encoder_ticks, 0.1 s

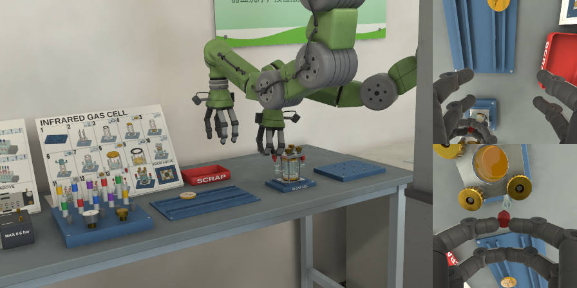R joints -34 13 30 63 141 125 5, 490 105 111, 3 12 -99, -97 23 0, 9, tips 20 -13 131, 18 12 131, -18 6 129, -18 -6 129. L joints 4 8 49 56 120 148 -64, 562 233 179, 0 0 -100, 100 -1 0, 74, tips 19 45 146, 18 -45 147, -18 -45 146, -18 45 146. Torso joints 838. Base. Camera -702 881 467, 87 -44 -21, -46 -89 -5
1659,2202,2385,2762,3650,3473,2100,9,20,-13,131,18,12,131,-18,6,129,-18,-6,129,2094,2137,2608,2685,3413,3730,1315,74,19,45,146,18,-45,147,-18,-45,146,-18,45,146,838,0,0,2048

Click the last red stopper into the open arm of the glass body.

1659,2196,2385,2767,3651,3470,2102,0,19,1,122,18,-9,117,-18,-11,118,-18,11,118,2094,2137,2608,2685,3413,3730,1315,74,19,45,146,18,-45,147,-18,-45,146,-18,46,146,838,0,0,2048
